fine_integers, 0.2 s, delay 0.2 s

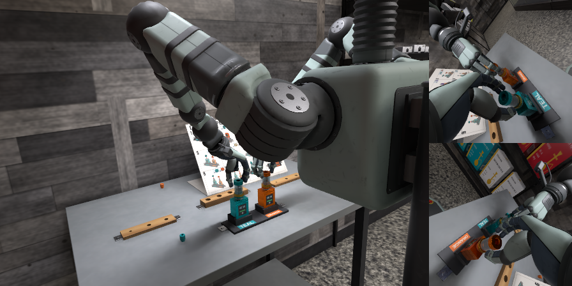R 404 -48 140, 1 1 -100, -13 99 1, 40, tips 12 13 105, 20 66 105, 5 65 105, -9 34 55. L 401 65 140, -2 0 -100, -17 99 1, 40, tips 13 -13 104, 20 -65 105, 6 -66 105, -8 -34 55. Base. Camera -240 497 451, 85 -48 -24, -50 -86 -7
40392,-4816,14006,-1982,31260,122,4006,1248,1286,10452,2020,6596,10529,479,6507,10521,-881,3396,5534,40123,6486,13983,2636,-31146,-99,3963,1277,-1328,10422,1982,-6517,10495,573,-6586,10500,-823,-3353,5548,0,0,0

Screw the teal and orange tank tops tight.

40325,-4846,14052,-13293,28396,139,4002,1254,1276,10453,2020,6642,10528,478,6514,10517,-883,3395,5544,40018,6327,13973,14022,-28015,-65,3952,1239,-1344,10420,1977,-6510,10495,571,-6510,10501,-822,-3345,5488,12,5,-1
